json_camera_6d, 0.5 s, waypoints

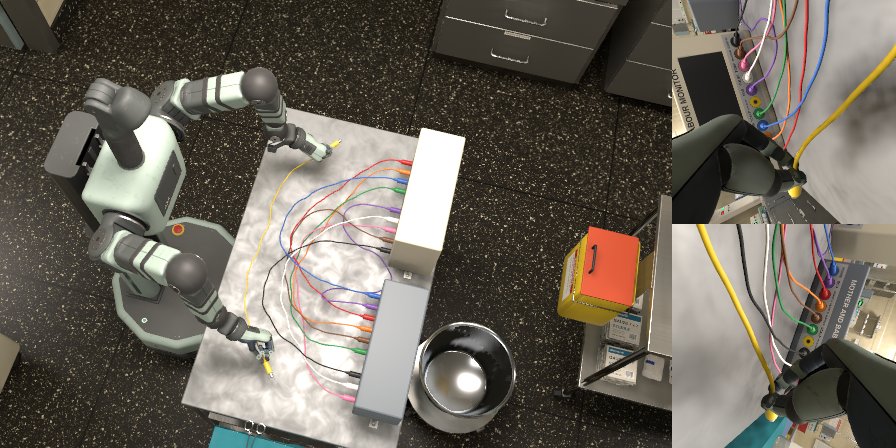R -193 362 1954, 19 91 36, 93 -29 24, 0, tips 13 31 105, 14 46 106, 6 36 59, -8 35 52. L -28 -226 2203, 50 -20 85, -66 -72 21, 0, tips 12 -31 106, 13 -47 106, 6 -36 58, -8 -35 52. Base. Camera 2026, 2 -38 -92
{"right": {"position": [-0.193, 0.362, 1.954], "rotation": [-0.321, -0.289, 0.902, 0.927, -0.290, 0.237], "gripper": 0.000, "thumb": [0.013, 0.031, 0.105], "index": [0.014, 0.046, 0.106], "middle": [0.006, 0.036, 0.059], "ring": [-0.008, 0.035, 0.052]}, "left": {"position": [-0.028, -0.226, 2.203], "rotation": [-0.569, 0.660, 0.490, -0.657, -0.723, 0.213], "gripper": 0.000, "thumb": [0.012, -0.031, 0.106], "index": [0.013, -0.047, 0.106], "middle": [0.006, -0.036, 0.058], "ring": [-0.008, -0.035, 0.052]}, "base": [0.000, 0.000, 0.000]}

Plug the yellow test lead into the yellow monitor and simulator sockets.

{"right": {"position": [-0.089, 0.354, 1.961], "rotation": [-0.616, -0.054, 0.786, 0.626, -0.638, 0.448], "gripper": 0.000, "thumb": [0.013, 0.037, 0.103], "index": [0.015, 0.038, 0.103], "middle": [0.006, 0.036, 0.059], "ring": [-0.008, 0.035, 0.052]}, "left": {"position": [0.050, -0.152, 2.177], "rotation": [-0.712, 0.325, 0.623, -0.195, -0.943, 0.269], "gripper": 0.000, "thumb": [0.012, -0.038, 0.104], "index": [0.014, -0.039, 0.104], "middle": [0.006, -0.036, 0.058], "ring": [-0.008, -0.035, 0.052]}, "base": [0.000, 0.000, 0.000]}
